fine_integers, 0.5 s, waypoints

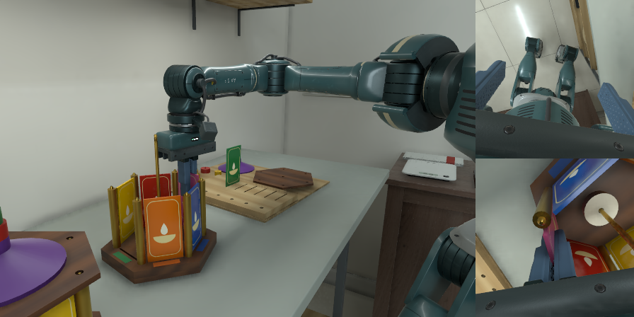R 453 -394 107, 0 -1 -100, 94 33 0, 2. L 352 26 451, 0 0 -100, 0 -100 0, 110. Base. Camera 677 224 345, -46 -85 -26, -88 48 1
45279,-39354,10749,18104,25612,-119,210,35167,2589,45116,31412,0,3,11000,0,0,0

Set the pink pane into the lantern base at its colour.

45484,-39484,9766,18200,25751,-315,11,35165,2626,45107,31411,0,3,11000,-26,-13,-1
